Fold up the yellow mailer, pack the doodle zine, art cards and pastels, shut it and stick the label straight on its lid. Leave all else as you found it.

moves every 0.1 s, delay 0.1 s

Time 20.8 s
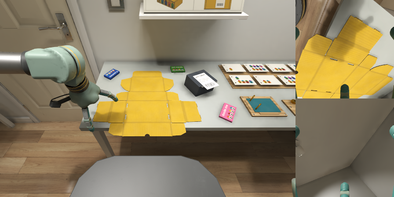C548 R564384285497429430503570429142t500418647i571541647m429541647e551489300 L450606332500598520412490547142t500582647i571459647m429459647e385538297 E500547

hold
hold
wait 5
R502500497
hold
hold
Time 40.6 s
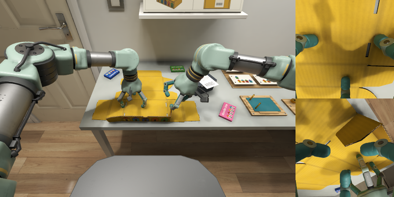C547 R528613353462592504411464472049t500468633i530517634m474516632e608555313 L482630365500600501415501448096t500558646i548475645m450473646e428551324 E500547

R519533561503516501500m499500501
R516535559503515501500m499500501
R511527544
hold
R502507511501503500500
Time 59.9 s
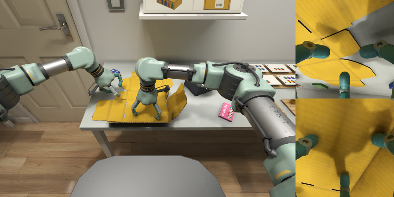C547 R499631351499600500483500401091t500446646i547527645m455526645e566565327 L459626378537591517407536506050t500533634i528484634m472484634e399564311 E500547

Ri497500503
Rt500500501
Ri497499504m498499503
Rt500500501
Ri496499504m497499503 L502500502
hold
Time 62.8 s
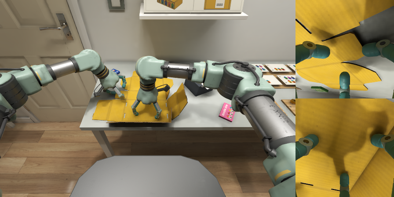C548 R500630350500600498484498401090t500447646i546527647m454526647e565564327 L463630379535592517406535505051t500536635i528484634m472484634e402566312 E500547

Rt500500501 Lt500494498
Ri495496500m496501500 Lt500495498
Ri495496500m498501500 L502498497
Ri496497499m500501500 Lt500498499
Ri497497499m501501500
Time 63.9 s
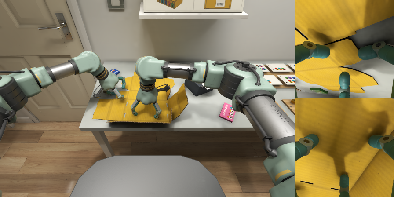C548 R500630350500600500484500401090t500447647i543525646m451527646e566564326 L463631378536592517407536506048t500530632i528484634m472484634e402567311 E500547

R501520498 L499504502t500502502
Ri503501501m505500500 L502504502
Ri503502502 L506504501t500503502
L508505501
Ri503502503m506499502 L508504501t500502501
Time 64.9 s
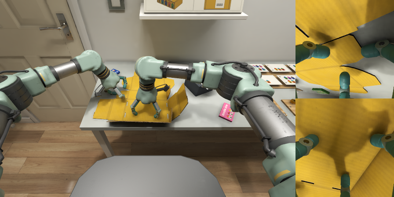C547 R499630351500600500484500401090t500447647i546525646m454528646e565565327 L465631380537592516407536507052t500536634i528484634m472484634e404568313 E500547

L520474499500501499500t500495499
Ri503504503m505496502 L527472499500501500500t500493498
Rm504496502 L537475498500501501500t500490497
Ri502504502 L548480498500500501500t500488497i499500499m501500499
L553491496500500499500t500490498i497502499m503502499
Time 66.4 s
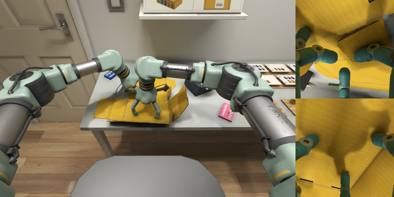C547 R499630351499600499485499401091t500447647i547527646m456527647e565565327 L490628380544589515410543509027t500523631i518490630m482490630e417569319 E500547

Ri498501502 L489480502500499504500t500503501i505497502m495497502
L485483502500499505500t500503502
Ri497501502m497497501 L482487502500499507500t500499501m500500501
L479491502500499509500t500497500i498501500m502501500
L479495503500498511500t500494498i496502498m505503498
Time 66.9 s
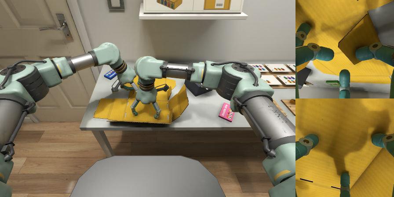C547 R499630351500600499485499401091t500447647i547527646m455527646e564565327 L485622380538591516408537508037t500526633i523487632m477487632e416564319 E500547

L480498504500498513500i495503498
Rt500500499i497500502m496497501 L482502505499498515500t500496499i495503498m504503498
L484503505499497517500t500497499i496502498m504502498
Ri496500502 L484505506499497518500t500496499i496502498m504502498
Rt500500501 L485505506499497518500t500499502i500500503m501500503
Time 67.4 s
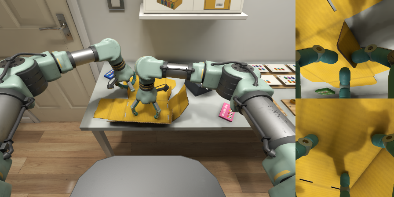C547 R499630351500600498485498401091t500446646i547527646m455526646e564565327 L477622381521597515402521505023t500520631i517490629m483491630e417559320 E500547

Rt500501501 L485505506499497518500t500498502i499500503m501501503
Rm496497502 L488505504499497515500i499501503
Lt500494497i493504496m507504496
Rm495497502 L497501502t500488492i485509488m516509488
Rt500501501i496499502 Lt500498499i497502498m503502498
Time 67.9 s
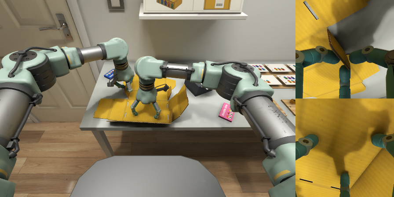C547 R499630351500600499485499401091t500447646i547527646m455526646e564565327 L471624383502599514400501502012t500514631i512493630m488493630e424555322 E500547

Rm495498501 L500500501500500501500t500496499i495503498m505503498
Lt500491495i491506495m509506494
Lt500490493i490507493m511507492
Lt500490494i491507494m510507493
Rm494498501 Lt500486491i486509489m515510488
Ri496498502 L501501500t500485490i485510488m515510487
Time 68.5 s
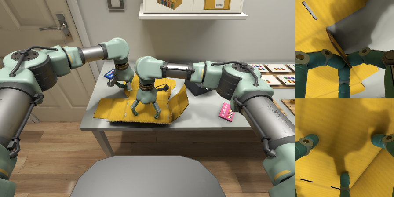C547 R499630351500600499485499401091t500447647i547527646m455526646e564565327 L471624383501599515400500501003t500512630i507495627m494495628e425555323 E500547

Lt500483487i482511484m518512483
Ri495498502 Lt500483486i482512482m519512481
Lt500481485i480513481m520513480
hold
hold
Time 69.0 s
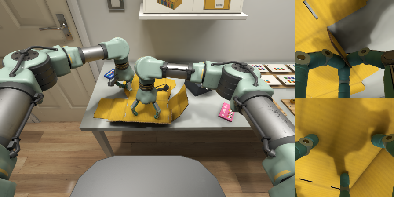C547 R499630351500600499485499401091t500447647i546527646m455526646e564565327 L472624383501599515400501501002t500511631i506495628m494495629e425555323 E500547

Rm494499501
Ri496498502 L499503501499500501500
hold
Ri496497502
Rm494499501
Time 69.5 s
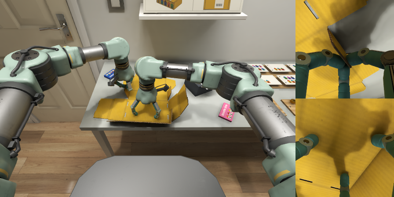C547 R499630351500600499485499401091t500447647i546527646m454526646e564565328 L472623383501599514400500502002t500511631i506495629m494495629e425555323 E500547

hold
Rt500502500 L500500496502501500500
L502495488506502498500
Rm493499501 L502491479510502497500e469488491
L502489470513502496500
Ri496496502 L501492463515501496500
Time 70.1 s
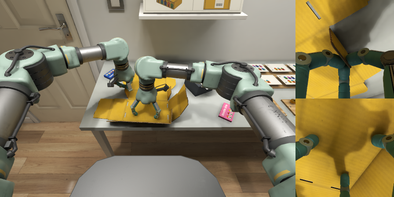C548 R499630351500600499485499401090t500447646i546528646m454527646e564565327 L472622381502598519400501503001t500510631i505495629m493495629e421553322 E500547

L500497459515500496500
Rt500501500 L500504457515500497500
Ri496496502 L499511458514499498500
L500516462513499498500
Rt500501501i496496502m493499502 L500520468511499499500
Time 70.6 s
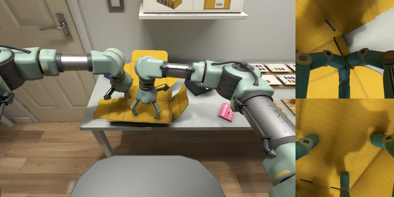C547 R499630351500600499485499401090t500447646i546527646m454526646e564565327 L473619369506592539400504505001t500510632i504495629m493495630e408550316 E500547

L499521475508499500500i482513479m521513478
Ri496496502 L499520482505499500500
L499517488t500481484
Rm493500501 L499513493501500500500
hold
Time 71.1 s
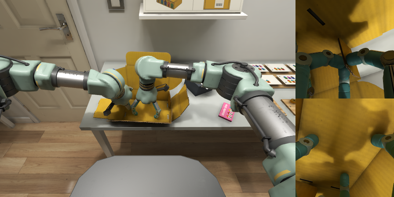C547 R499630351499600499485499401090t500447647i546527647m454526647e564565328 L473624360505586550400504504001t500510632i505495629m493495630e405555315 E500547

Rt500501500
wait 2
R503508499
R505496498t500503500i496497501m498499500
R507487498t500511499i486492499m513493499
R509478497t500523496i473484493m529485493
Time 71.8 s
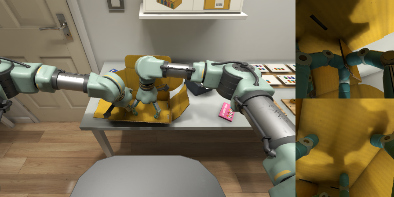C547 R499630351500600499485499401089t500447647i545526647m453525647e565565327 L474625359505586551400503505001t500510632i505495629m493495630e405555315 E500547

R511472496t500535490i459477482m545476482
R512471493501503501500t500497501i507504501m496504501
R512475490503508501500
R511478487506515501500t500486503i514508499m486508499
R510480483508522501500t500502494i504502494m496502494
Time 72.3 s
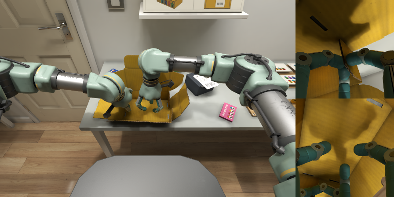C548 R503622348499600500482500402053t500462646i528516645m472516645e570558326 L474625359505586551400503505001t500510632i505495629m493495630e405555314 E500547

R509481479510528501500t500502495i501501497m498501497
R508483477511532502500t500504499i497499500m502499500
R507485475512533503500t500500498i501500499m499500499
R506490474512533504500t500501499i498499499m502499499
R504494473512533505500t500507497i492495496m508495496
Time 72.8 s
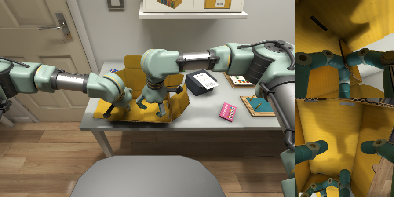C548 R507615342499599513450511414055t500463642i530518640m469518640e576548325 L473625359505586551400503505001t500510632i505495629m493495630e405555314 E500547

R503499472512533507500t500501497i499500496m501500496
R501502471512532507500t500503496i499500499m501500499e491486500
R501508474511528507500t500509495i491495495m510495495e490495502
R500514479509523505500t500500498i501500497m499500497
R500521488506515504500t500502498i497498497m503498497
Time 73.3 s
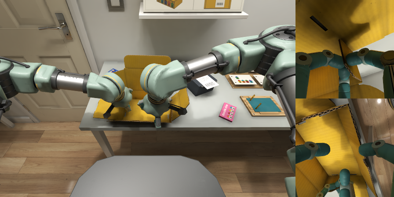C548 R508615332500596529419517444045t500469636i526515636m474515637e575540324 L473625359505586551400503505001t500510632i505495629m493495630e405555314 E500547

R500527496503509502500t500496498i506503499m494503499
R501523505500504501500t500498499i504502500m496502500
R502515513
R502503521497500500500t500499500
R502495525497500500500
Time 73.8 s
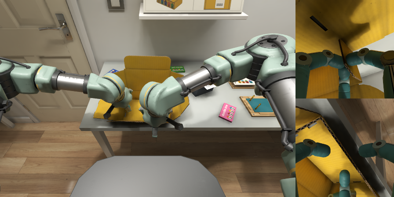C548 R508623331501594533412517456048t500468634i528516633m472516634e572546326 L473626359505586551400503505001t500510632i505495629m493495630e405555314 E500547

R502490528496500501500
R502489527497500501500
R502492520
R501494509499500500500
R501495490501500500500
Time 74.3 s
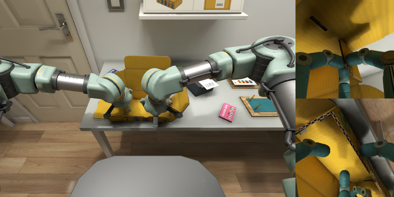C548 R509621341501596529412514456050t500467634i529517634m472516634e576547325 L473626359505586551400503505001t500510632i505495629m493495630e405555314 E500547

R502493474t500498502i501501502m498501502
R510485465502501501500
R518475464501502502500t500498503i503502505m497502505
R528468470500504503500t500496504m497502504
R535464475499505504500t500498502i502501503m498502503e542476482
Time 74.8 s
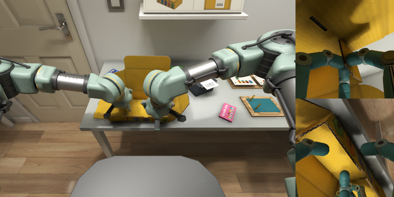C548 R511617333500595530411514456054t500465636i531518636m469517636e577542324 L474626359505586551400503505001t500510632i505495629m493495630e405555314 E500547

R540464480498506505500t500495505i503502504m497502504e550480477
R543465484498506505500t500498503i502501503m498501503e555482472
R545467488497506505500t500495506i504502506m496502506
R547469492497506505500t500499502i502501503m498501503
R549472495497506505500t500494504i505503504m495503504
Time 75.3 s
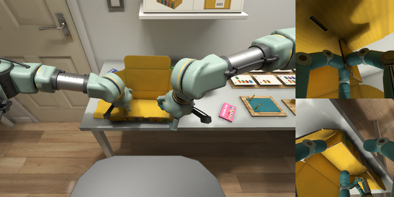C548 R525604326497596529408508463065t500460642i535520643m465521643e595532316 L473626359505586551400503505001t500510632i505495629m493495630e405555314 E500547

R550475499498506505500t500497503i501501502m499501502
R551480503498506505500t500493502i505503501m495503501
R552485508498506505500t500497501i502501501m498501501
R550495515497506505500t500493500i506503500m494503500
R546504520497506505500t500496500i503502500m497502500
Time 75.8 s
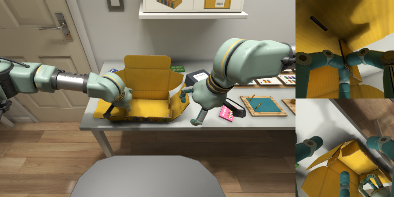C548 R544595327492596526405500470078t500453647i541524646m459524646e617532301 L473625359505586551400503505001t500510632i505495629m493495630e404555314 E500547

R536518522497505504500t500494500i505503500m495503500
R526529522498505503500
R514538517499503502500
R505541511
R500532506500501501500
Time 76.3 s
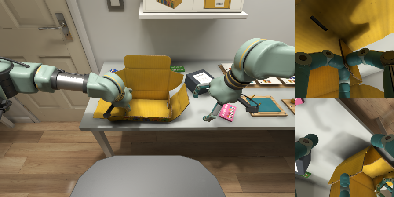C548 R557602335488597523403494476091t500446647i546527647m454527647e627541292 L473625359505586551400503505001t500510632i505495629m493495630e404555314 E500547

R499519502 L499504498
hold
hold
hold
hold
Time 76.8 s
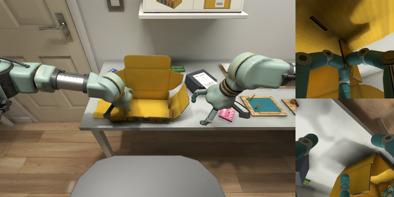C548 R557610336488597523403493477092t500446647i547527647m453527647e628547293 L473625359505586551400503505001t500510632i505495629m493495630e404555314 E500547

hold
R499499499
R498498498
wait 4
R480494503501500500500t500499500i501501500m499501500
R460490506502499501500t500498500i502501500m498501500
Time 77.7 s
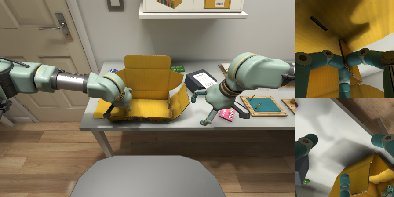C548 R557610336488597523403493477092t500446647i547527647m453527647e628546293 L473625359505586551400503505001t500510632i505495629m493495630e404555314 E500547

R442489508504498502500
R436493507506498503500t500497500i503502500m497502500
R442501504510499505500m497503500
R450509501513499506500t500497500i503502500m495507500
R461517500515499507500t500496500i504502500m491510499
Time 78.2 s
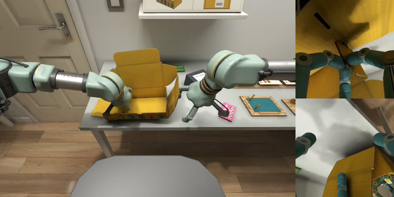C548 R539607338483594530403490476096t500442647i550529647m452522647e617544304 L472625359505586551400503504001t500511632i504495629m492496629e404555314 E500547

R470519499516499507500t500499500i502501500m494509499 Lm522512479
R479516499514499506500m497509499
R484511499511499505500t500503500i497498500m503504500
R488507501508499504500t500508500i493496500m507500500
R490504502505499502500t500516499i483490499m517494499
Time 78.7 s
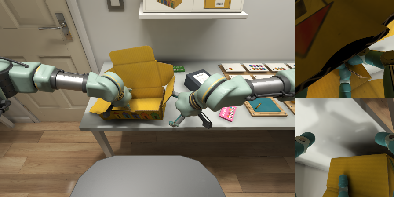C548 R529613339475585546405486474099t500442647i551529647m450525647e613553308 L473625359505586551400503504001t500511633i503495629m492496629e404555314 E500547

R492502503504499501500t500527496i469482494m530487494 Lt500480483
R493501503t500530493i466480490m533484490
R494500503503500500500t500494501i507504501m492507501
R494499503t500484503i518510504m478515504
R494499503503500501500i521512505m470519505
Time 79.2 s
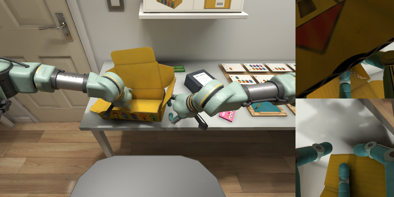C548 R526614340472582550405485472049t500463645i527516644m474514644e612557309 L473625359505586551400503504001t500511632i503495629m492496629e404555314 E500547

R494500503t500496501i507504501m480515501
R493501503m485514500
R492501504t500504498i497498498m496509499
R490502504499499499500t500507499i490494499m510500499 Lt500480482
R489503505497499498500t500516497i479488495m522493494
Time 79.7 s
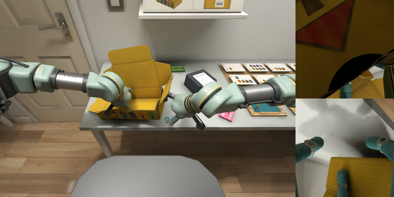C548 R525614341472581552405484473071t500456646i538522646m462517645e611558309 L472625359504586551400503504001t500512633i503496629m492497629e404555314 E500547

R489505505495499497500t500526493i469482487m531488484
R489505505495499496500t500529489i467481481m531487479
Rt500519486i480489482m517493486
Rt500484499i520512499m477516502
Rt500475505i528518510m463525512
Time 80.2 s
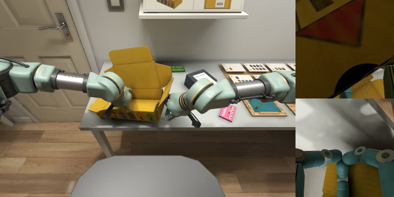C548 R522616342473583548405485473002t500486634i506502630m493500628e607558312 L473625359505586551400503504001t500512633i503496629m492497629e404555314 E500547

R498500500499500498500t500477507m460528512
Rm465526509
R496500501m472523504
Rm479520501
Rm486517500
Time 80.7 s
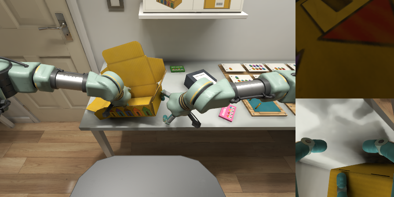C548 R522616342473584548405485474067t500461642i534520641m456517641e607558312 L472625360504586551400503503001t500513634i501497629m491499629e404555314 E500547

Rm489517501
Rm492517502
R497501500m494517502
R498505500m496517502
R500510500m497517502
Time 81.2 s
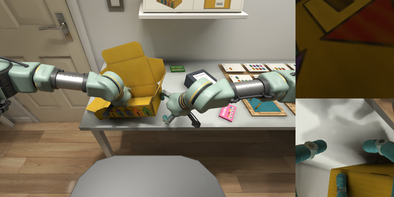C548 R522616342474584548405485474068t500461642i534520641m456518642e606557313 L472625360504586551400502503001t500513634i501497629m491499629e404555314 E500547

R501514499m498517502
R502517499m499517501
R502518499m500517501 Li485511480
R503517499m502517500
R504516499m502514499
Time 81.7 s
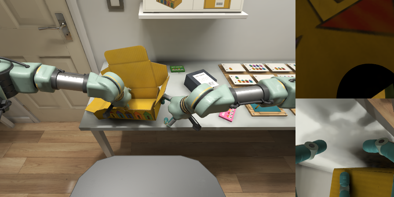C548 R524621342473583548405485474066t500461641i534520641m461524643e608561311 L472626359504586551400502503002t500513634i501496629m491499629e404555314 E500547

R506514498
R508511498m500510499
R510507499m498505500
R512503498m498502500
R514500498m497499500
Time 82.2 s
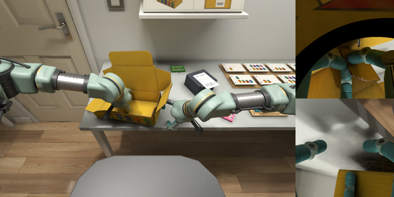C548 R527625341473584548405485473067t500461641i534520641m467531642e611565308 L472627359504586550400502504002t500513634i502496629m491498629e405555314 E500547

R516497498m498498500
R516496498m499497499
R512496498m500496499
Rm500496499
Rm500496500
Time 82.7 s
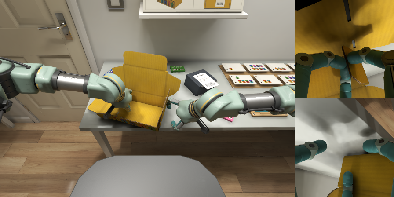C548 R532625341474584547405486473065t500461641i534520641m465526642e616564305 L473626358505586550400503504001t500513634i503496629m492498629e405555314 E500547

Rm501498500
Rm501497500
R500499499m500497500
Rm500496500
Rm500497500
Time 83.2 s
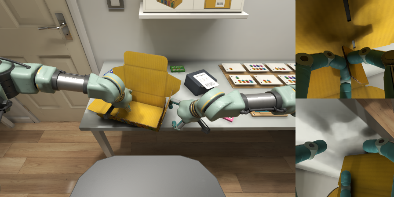C548 R533625341474584547405486473063t500461641i534520641m466521641e616564304 L473627358505586550400503505001t500513634i503496629m492498629e405555314 E500547

R501499499m500498500
hold
Rm500501500
Rm500501500
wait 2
R511495492 L500497501t500485488i488509487m515508487
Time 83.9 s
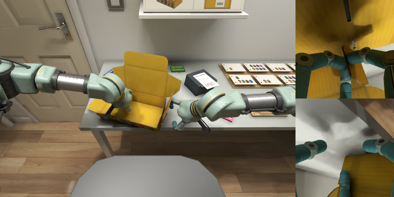C548 R533625341474584547405486473062t500461641i534520641m466520641e617564304 L473627358505586550400503505001t500513634i503496629m492498629e405555314 E500547

R522489485 L501496503t500496497i497502497m504502497
R531480479 L502494505t500501500i501500500m499500500
R533471476 L502493505
R528459477499498499500 L502494505t500502500i501499500m499499500
R519449479498496496500t500497503i503501503m497501503 L500494504
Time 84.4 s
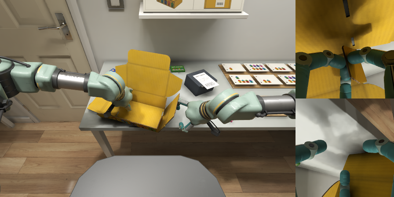C548 R540621337474584547405486473062t500461641i534520641m466520641e624561297 L474625359505586550400503505004t500514634i505495630m491497630e405555314 E500547

R503441486496490492500 L500495504t500507499i508495500m494496500
R486438494494485487500t500496504i503502504m497502504 L499495503t500505499i507497501m494496501
R468441501491480484500t500497503i502502503m498501503 L499495502t500507499i511495502m491494502
R454447507490478483500t500496502i503502502m497502502 L499495502t500502500i507498503m496496502
R442462511489476483500 L499495502t500504500i508497502m495496502
